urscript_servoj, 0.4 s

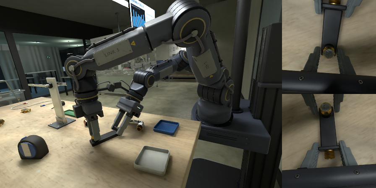R joints -59 87 24 35 -42 41 14, 367 498 20, 26 60 -76, 92 -40 0, 40. L joints 66 29 39 74 -36 74 -137, 400 574 36, 0 0 -100, -93 37 0, 34. Torso joints 421. Camera 46 824 267, 51 -82 -26, -86 -51 -8
servoj([-1.0279, 1.5114, 0.4194, 0.6116, -0.7355, 0.7186, 0.2510]) # right
rq_move(163) # right
servoj([1.1548, 0.5115, 0.6815, 1.2839, -0.6353, 1.2944, -2.3895]) # left
rq_move(176) # left
set_torso([0.421])

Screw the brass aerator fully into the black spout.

servoj([-1.0291, 1.5112, 0.4224, 0.6041, -0.7329, 0.7281, 0.2470]) # right
rq_move(197) # right
servoj([1.0694, 0.4780, 0.5371, 1.2846, -0.5538, 1.2636, -1.5775]) # left
set_torso([0.418])
